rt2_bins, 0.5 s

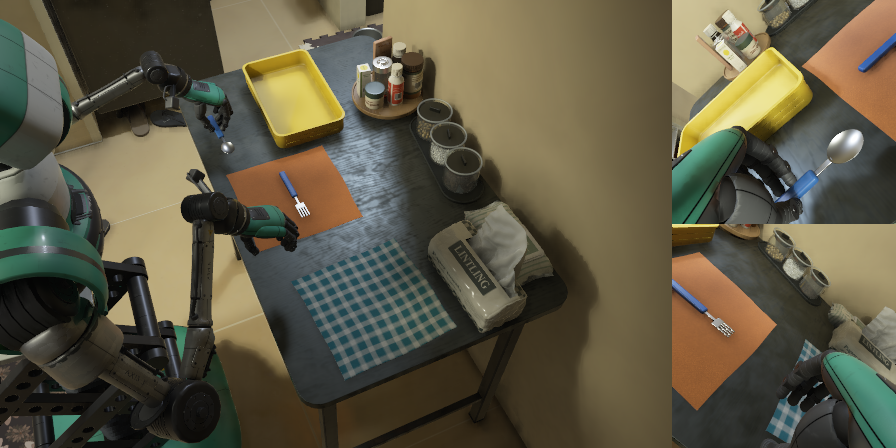R 405 -25 110, 0 0 -100, 99 15 0, 42, tips 15 18 124, 21 75 125, 4 76 125, -12 76 122, -28 78 109. L 404 413 50, 0 0 -100, -100 6 0, 10, tips 16 -34 125, 21 -60 126, 4 -58 125, -13 -55 122, -28 -55 109. Base. Camera 278 -775 1127, 21 58 -79, 93 -37 -2

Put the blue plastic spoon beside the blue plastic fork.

0 128 128 128 128 128 128 144 128 128 128 128 128 128 128 128 128 128 128 128 128 128 128 162 36 132 128 128 126 255 128 128 128 128 128 128 128 128 128 128 128 128 128 128 128 128 128 128
